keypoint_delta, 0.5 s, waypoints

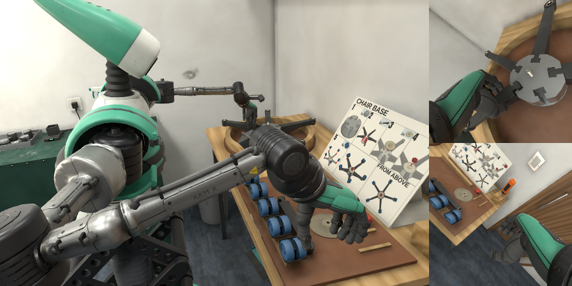R 148 373 405, -1 100 0, 90 1 43, 49, tips 15 15 124, 21 79 125, 4 79 125, -13 80 122, -28 81 109. L 127 556 1409, -7 100 3, -52 -1 -86, 25, tips 15 -25 124, 22 -66 126, 4 -65 125, -13 -62 122, -28 -61 110. Base. Camera 637, -4 41 91, 100 9 0

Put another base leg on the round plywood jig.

R500500500496500497504500501t500500500r500500500l500500500 L501511499503500508495500495t500497500i500502499m500500500r500500500 B500500500
